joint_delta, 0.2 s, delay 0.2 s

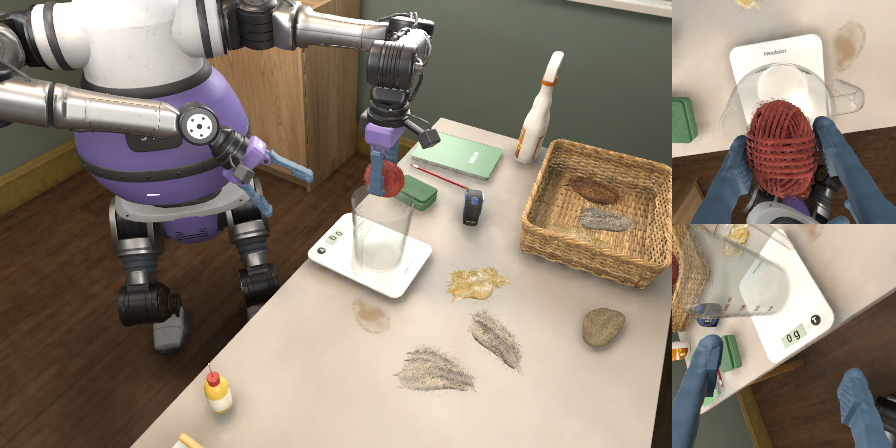R joints 98 -9 -106 87 -101 32 -64, 406 256 159, 15 67 -73, -10 -72 -69, 100. L joints 81 67 -67 97 88 -105 -101, 477 426 219, 0 0 -100, 77 -63 0, 51. Torso joints 164. Camera 1153 185 741, -73 16 -67, 22 98 0

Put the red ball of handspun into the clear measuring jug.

L439512484512473571496493
